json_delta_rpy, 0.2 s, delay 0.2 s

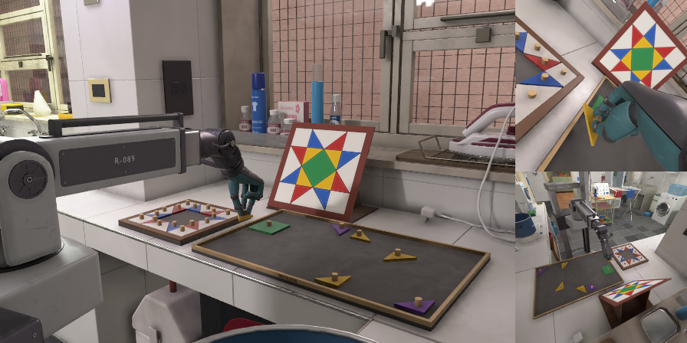R 670 -86 939, 0 0 -100, 98 -17 0, 6, tips 15 36 122, 24 57 122, 6 57 123, -8 29 71, -17 31 64. Base. Camera -388 -659 1307, 87 44 -21, 44 -90 -3

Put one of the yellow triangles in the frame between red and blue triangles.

{"arm": {"position": {"x": 15.1, "y": 40.6, "z": -0.1}, "rotation": {"roll": 0.1, "pitch": -0.3, "yaw": -0.6}, "grip": 0.00}}
